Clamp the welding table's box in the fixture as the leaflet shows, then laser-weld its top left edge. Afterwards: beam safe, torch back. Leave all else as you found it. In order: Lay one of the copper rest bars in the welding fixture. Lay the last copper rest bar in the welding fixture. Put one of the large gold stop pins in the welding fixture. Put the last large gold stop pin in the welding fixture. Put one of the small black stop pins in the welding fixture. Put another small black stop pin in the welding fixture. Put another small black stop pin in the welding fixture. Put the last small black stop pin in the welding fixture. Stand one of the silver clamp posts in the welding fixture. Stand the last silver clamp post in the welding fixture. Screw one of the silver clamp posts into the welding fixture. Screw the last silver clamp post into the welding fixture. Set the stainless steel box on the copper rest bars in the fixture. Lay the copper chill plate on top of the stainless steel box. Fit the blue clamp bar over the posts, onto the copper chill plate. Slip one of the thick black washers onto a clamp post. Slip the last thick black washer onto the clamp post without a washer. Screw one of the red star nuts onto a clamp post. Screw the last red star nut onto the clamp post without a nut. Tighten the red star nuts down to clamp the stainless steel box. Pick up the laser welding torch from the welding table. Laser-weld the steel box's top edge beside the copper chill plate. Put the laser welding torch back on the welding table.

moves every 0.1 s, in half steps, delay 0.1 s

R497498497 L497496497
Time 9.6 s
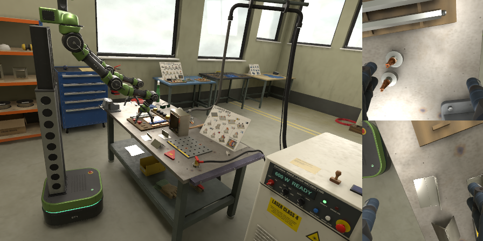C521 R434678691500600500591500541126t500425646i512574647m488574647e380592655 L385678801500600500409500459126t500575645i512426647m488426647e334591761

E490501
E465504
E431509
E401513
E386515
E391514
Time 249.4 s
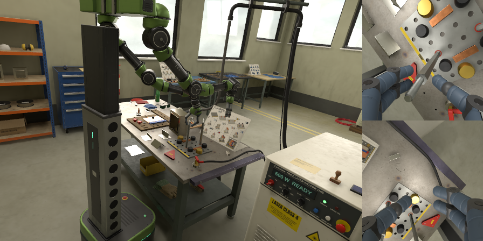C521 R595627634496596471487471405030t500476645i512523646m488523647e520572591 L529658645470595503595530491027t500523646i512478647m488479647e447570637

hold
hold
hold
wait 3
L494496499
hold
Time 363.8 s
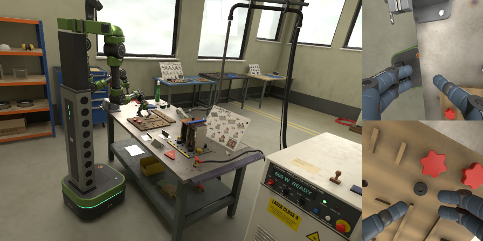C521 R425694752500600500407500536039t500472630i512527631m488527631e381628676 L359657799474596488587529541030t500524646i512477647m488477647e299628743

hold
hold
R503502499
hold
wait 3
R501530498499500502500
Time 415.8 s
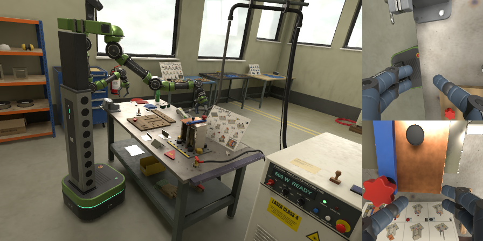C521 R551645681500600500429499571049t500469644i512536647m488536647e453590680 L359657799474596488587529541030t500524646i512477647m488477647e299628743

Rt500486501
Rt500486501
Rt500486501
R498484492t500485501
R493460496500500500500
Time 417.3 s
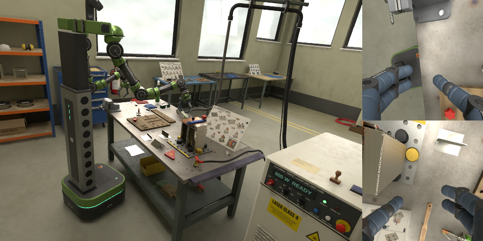C521 R513651703498600501415498552056t500463645i512536647m488536647e418619683 L359657799474596488587529541030t500524646i512477647m488477647e299628743

R360538566499478506500
R360538566499476506500
R362538567499472506500
R362540567500470504500
R363540568500468504500
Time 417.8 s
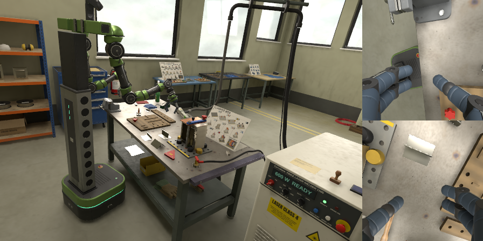C521 R483659717495600499407496536056t500463645i512536647m488536647e397626680 L359657799474596488587529541030t500524646i512477647m488477647e299628743

R365540569498466503500
R365540569499462502500
R366540572499458502500
R364540571500454500500
R366540572502452501500
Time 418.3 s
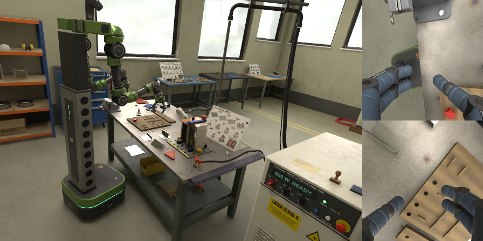C521 R455667732495600496401495510056t500463645i512536647m488536647e382629673 L359657799474596488587529541030t500524646i512477647m488477647e299628743

R362540569503450499500
R363540568503448499500
R361540564506444499500
R359540560506442499500
R360540554508442498500
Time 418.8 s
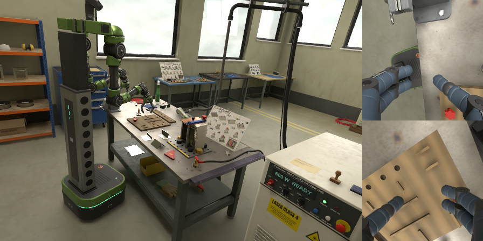C521 R427676746498600495404497473056t500463645i512536647m488536647e377629664 L359657799474596488587529541030t500524646i512477647m488477647e299628743

R363538549508444498500
R383542536507452500500
R413546526506464501500
R447542514505478503500
R474526507503488502500
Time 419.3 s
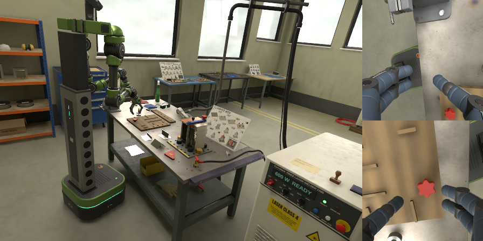C521 R403685755501600499419500441056t500463645i512536647m488536647e377628659 L359657799474596488587529541030t500524646i512477647m488477647e299628743

hold
R498502499
hold
hold
hold
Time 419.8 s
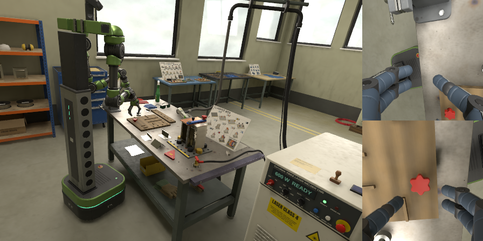C521 R401687755500600500421500438056t500463645i512536647m488536647e377628658 L359657799474596488587529541030t500524646i512477647m488477647e299628743

hold
hold
R500500500
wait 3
R501506498500516500500
R504512498500532500500
R504520498500544500500
R507520497500548500500
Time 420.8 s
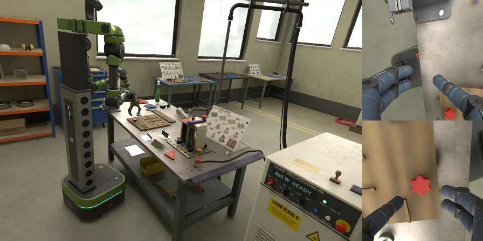C521 R401689755500600500415500447056t500463645i512536647m488536647e378629661 L359657799474596488587529541030t500524646i512477647m488477647e299628743

R505522496500548500500
R506522499500548500500
R504526498500544500500
R504530498500540500500
R504540498500530500500
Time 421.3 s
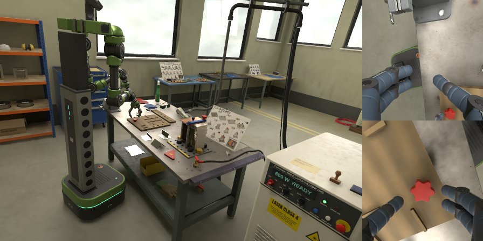C521 R402694755500600500402500478056t500463645i512536647m488536647e378629666 L359657799474596488587529541030t500524646i512477647m488477647e299628743

R501546498500518500500
R501536498
R498518499500504500500
hold
R499500497
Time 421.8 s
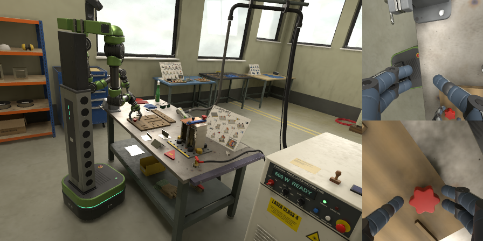C521 R403701755499600500401500490056t500463645i512536647m488536647e378629668 L359657799474596488587529541030t500524646i512477647m488477647e299628743

R499500497
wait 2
Rt500504500i500496500m500496500
Rt500505500i500495500m500495500
Rt500505500i500495500m500495500
Rt500505500i500495500m500495500
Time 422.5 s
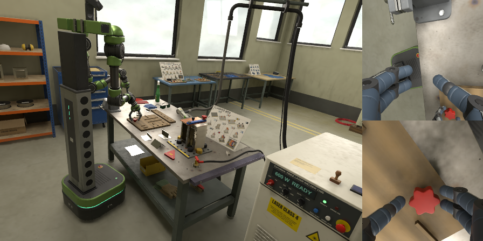C521 R403701755499600500401500490047t500467645i512532647m488532647e378629668 L359657799474596488587529541030t500524646i512477647m488477647e299628743

Rt500505500i500495500m500495500
Rt500505500i500494500m500495500
Rt500505500i500494500m500495500
Rt500499500i500494500m500499500
Rt500506499i500495499m500495499
Rt500519493i500486495m500485495
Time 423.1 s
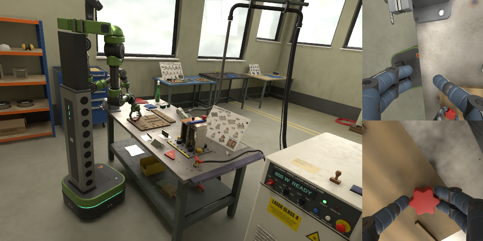C521 R403701755499600500401500490038t500471646i512525647m488527647e378629668 L359657799474596488587529541030t500524646i512477647m488477647e299628743

Rt500526490i500483494m500481494
Rt500524491i500483494
R498494499i500481494m500481494
R502466497
R510434492498502499500
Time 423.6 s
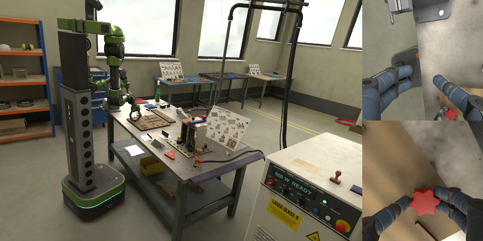C521 R403701755499600500401500490033t500475644i512524647m488526646e378629668 L359657799474596488587529541030t500524646i512477647m488477647e299628743

R541414472497514501500
R577412449494524501500t500524491i500480493m500479493
R604420428492532502500t500527489i500478492m500477492
R617426418492536502500t500530487i500475491m500474491
R619430412491536504500t500531486i500474490m500473490
